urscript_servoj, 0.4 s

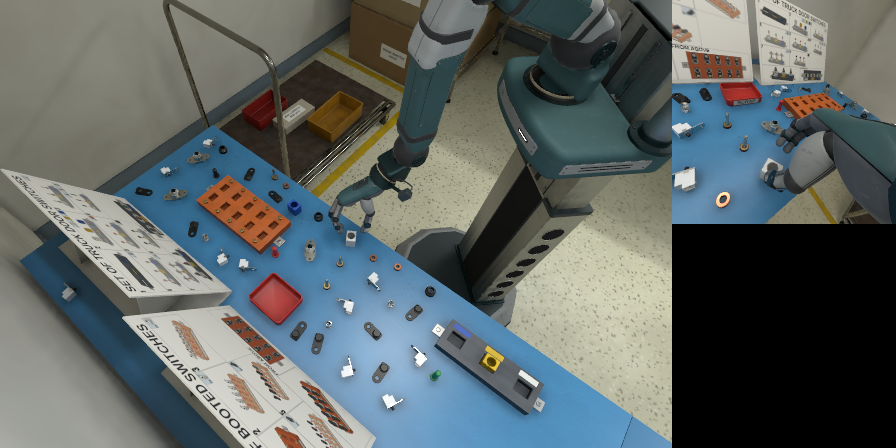R joints -16 54 126 -41 34, 505 157 65, 5 37 -93, 98 -19 -2, 38, tips 15 20 124, 24 74 125, 7 73 125. Torso joints 857. Base. Camera 609 645 870, -7 -53 -85, -99 10 2
servoj([-0.2721, 0.9395, 2.2051, -0.7177, 0.5968])
rq_move(153)
set_thumb([0.015, 0.020, 0.124])
set_index([0.024, 0.074, 0.125])
set_middle([0.007, 0.073, 0.125])
set_torso([0.857])
set_base([0.000, 0.000, 0.0000])

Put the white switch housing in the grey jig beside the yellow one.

servoj([-0.2731, 1.0569, 2.1526, -0.8089, 0.5967])
set_thumb([0.016, 0.021, 0.124])
set_base([0.000, 0.000, 0.0002])
